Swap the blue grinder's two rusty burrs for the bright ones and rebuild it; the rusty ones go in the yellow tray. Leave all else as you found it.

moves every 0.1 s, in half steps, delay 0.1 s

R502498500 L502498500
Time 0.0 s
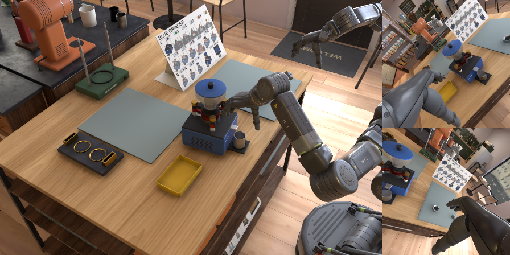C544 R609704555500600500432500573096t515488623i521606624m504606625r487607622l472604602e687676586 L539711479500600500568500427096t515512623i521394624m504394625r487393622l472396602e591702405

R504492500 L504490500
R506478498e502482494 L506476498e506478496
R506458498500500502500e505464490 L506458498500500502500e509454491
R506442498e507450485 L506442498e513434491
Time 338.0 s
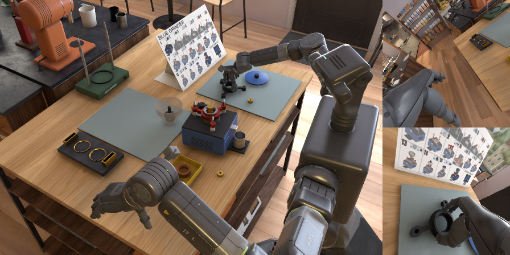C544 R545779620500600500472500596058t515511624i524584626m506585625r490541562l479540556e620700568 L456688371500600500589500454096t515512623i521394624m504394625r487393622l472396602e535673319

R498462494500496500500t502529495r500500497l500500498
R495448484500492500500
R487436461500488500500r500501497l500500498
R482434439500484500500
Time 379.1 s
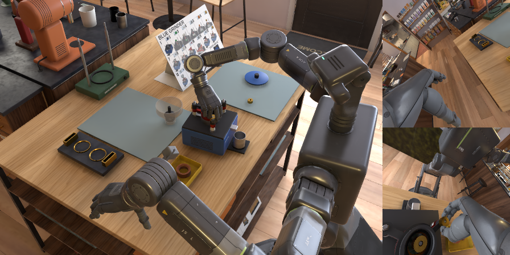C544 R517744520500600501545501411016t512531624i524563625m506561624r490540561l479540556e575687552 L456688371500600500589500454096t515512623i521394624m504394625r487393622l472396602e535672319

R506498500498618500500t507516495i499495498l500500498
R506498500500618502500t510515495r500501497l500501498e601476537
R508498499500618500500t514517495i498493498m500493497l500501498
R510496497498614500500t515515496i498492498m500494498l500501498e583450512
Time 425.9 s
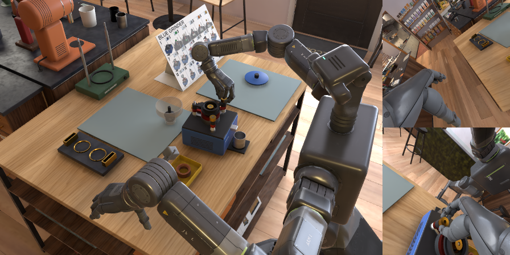C544 R530743547500600500583500444016t516530624i524561625m506562624r489543556l478542551e582684556 L456688371500600500589500454096t515512623i521394624m504394625r487393622l472396602e535672319

R504498502500566500500
R504498502500602500500e556500528
R504498502498616500500
R506498502498618502500
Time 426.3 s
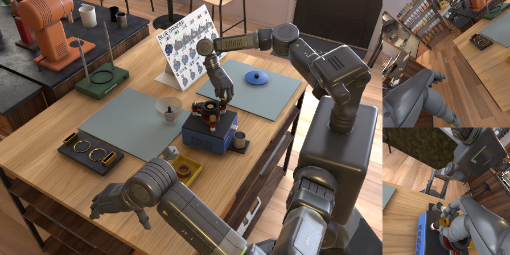C544 R530743547501600501539500408016t515531624i524561625m506562625r489543556l478542551e591684560 L456688371500600500589500454096t515512623i521394624m504394625r487393622l472396602e535672319

R504500502500618502500
R504498502500620500500
R504498502500620500500
R504498502498618502500
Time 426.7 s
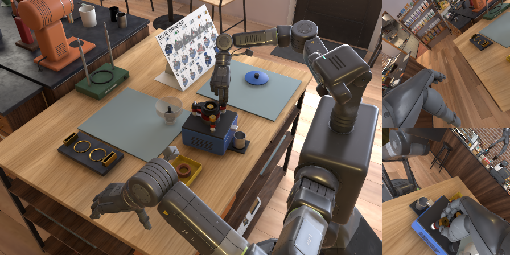C544 R530743547501600501471501404016t514531624i524561625m506562625r489543556l478542551e606685565 L456688371500600500589500454096t515512623i521394624m504394625r487393622l472396602e535672319

R504498502500612502500e596494504
R504498502500602502500t505516495i498490497
R504498500500590502500
R504498500500582502500e542482493
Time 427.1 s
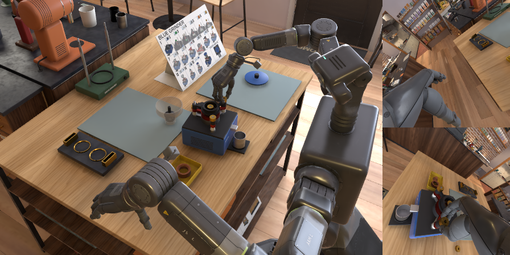C544 R530743548501600500411501454016t515532624i525562626m506563625r489543556l478542551e627684566 L456688371500600500589500454096t515512623i521394624m504394625r487393622l472396602e535672319

R504500500500578502500
R504500500500578502500e518502499
R504500500500580500500e504518504
R504500500500582500500e488528507
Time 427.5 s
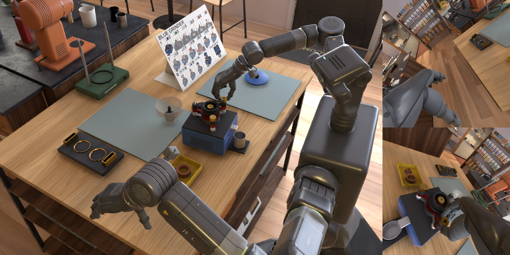C544 R530743547500600500400500498015t515532624i525562626m506563625r489543556l478542551e630682565 L456688371500600500589500454096t515512623i521394624m504394625r487393622l472396602e535672319

R504500500500590500500i497488496e468520506
R504500500502598500500
R504500500502606500500
R502500502500614498500
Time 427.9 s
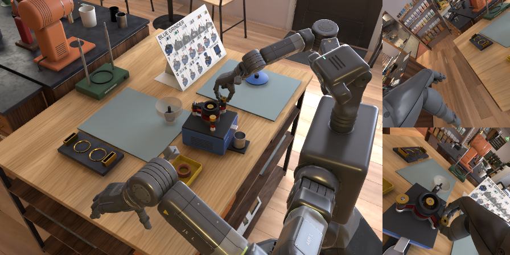C544 R530743547500600500418500557016t517532624i524562626m506563625r489543556l478542551e625685566 L456688371500600500589500454096t515512623i521394624m504394625r487393622l472396602e535672319

R502500502500620498500
R504498502502620498500e380462470
R504498502502618498500
R504498502502618500500t500515495m500494498e399480463
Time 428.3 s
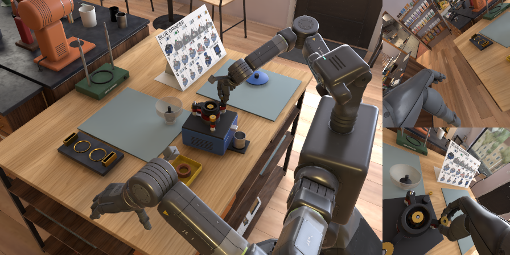C544 R530743547500600500483500599016t518531624i524562626m506562625r489543556l478542551e604680563 L456688371500600500589500454096t515512623i521394624m504394625r487393622l472396602e535672319

R504500502500618500500e413474458
R504500502500618500500e421464451
R504498502500618498500e433470454
R504498502500616498500e447484463
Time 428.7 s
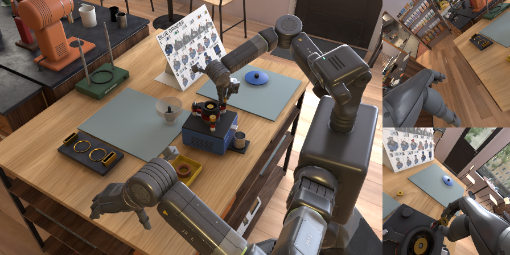C544 R530743547500600500567500574016t517530624i524561626m506561624r489543556l478542551e584673553 L456688371500600500589500454096t515512623i521394624m504394625r487393622l472396602e535672319

R504498502500582500500
R506498502500538500500
R506498502
Rt500517495i498491497m500496499
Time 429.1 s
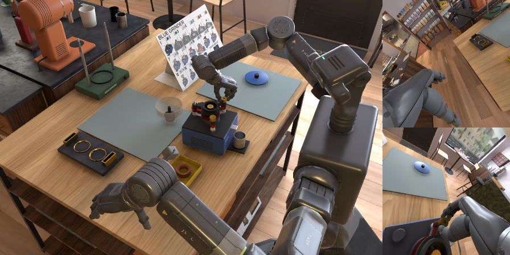C544 R530743547501600500590499544016t517529624i524560625m506560624r489543556l478542551e579672550 L456688371500600500589500454096t515512623i521394624m504394625r487393622l472396602e535672319

hold
Rt500511497i499495498m500498499
Rt500502500i500499500m500500499
R504500502500480502500t500499500i500501500m500501500
R504500502500438502500t500499500i500501500m500501500e522484507
R504500500498398502500t500499500i500502500m500502500
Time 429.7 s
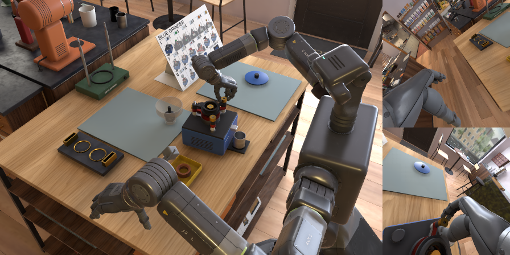C544 R530743547501600500588499547019t517527625i524561626m506561625r489543556l478542551e580672551 L456688371500600500589500454096t515512623i521394624m504394625r487393622l472396602e535672319

R504498500500380500500t500498500i500503500m500503500
R502498500500378500500t499497499i500507500m500506500r500499502l500499502e566484526
R500498502500378500500r501497504l501498503
R500498500498378500500t498500500r500498506l501498505e597520544
